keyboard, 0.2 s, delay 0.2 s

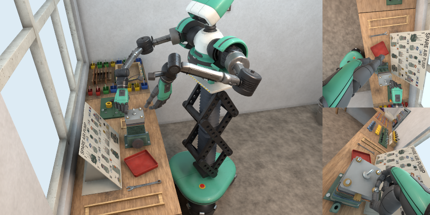R -229 867 1244, 0 100 0, -1 0 -100, 5, tips 18 32 107, 19 59 109, 6 43 71, -10 40 63, -21 39 57. L -77 606 1010, -64 41 65, -24 -91 34, 10, tips 69 -88 87, 29 -109 120, 5 -116 127, -18 -110 121, -41 -93 104. Base. Camera 1057, -2 56 83, 100 4 0

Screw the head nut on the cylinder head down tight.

R> w1 e15 x5 middle 0 0 -3 ring 0 0 -2 L> x1
